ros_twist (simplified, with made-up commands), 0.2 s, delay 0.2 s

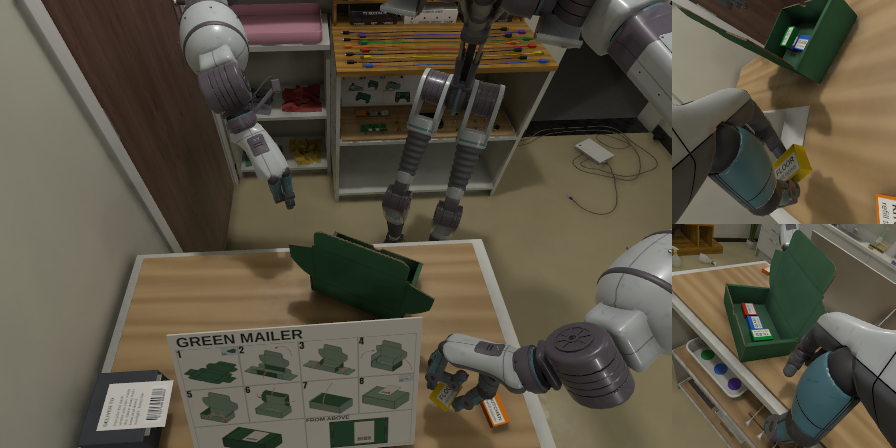R 591 -278 160, -11 9 -99, 65 76 0, 36, tips 21 19 153, 22 97 155, 9 55 93. L 847 185 95, 40 -11 -91, 28 96 1, 16, tips 22 -32 153, 23 -83 154, 9 -54 82. Base. Camera 1091 72 818, -56 -24 -79, -40 91 1

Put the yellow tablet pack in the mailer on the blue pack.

right_twist: {linear: {x: 0.000, y: 0.000, z: 0.000}, angular: {x: 0.00, y: 0.00, z: 0.00}}
right_gripper: {position: 0.036}
right_thumb: {thumb_x: 0.000, thumb_y: 0.000, thumb_z: 0.000}
right_index: {index_x: 0.000, index_y: 0.000, index_z: 0.000}
right_middle: {middle_x: 0.000, middle_y: 0.000, middle_z: 0.000}
left_twist: {linear: {x: -0.229, y: 0.036, z: 0.018}, angular: {x: 0.01, y: 0.02, z: 0.15}}
left_gripper: {position: 0.002}
left_thumb: {thumb_x: 0.002, thumb_y: -0.016, thumb_z: -0.005}
left_index: {index_x: 0.002, index_y: 0.016, index_z: -0.004}
left_middle: {middle_x: 0.000, middle_y: 0.000, middle_z: 0.000}
cmd_vel: {linear: {x: 0.000, y: 0.000}, angular: {z: 0.00}}
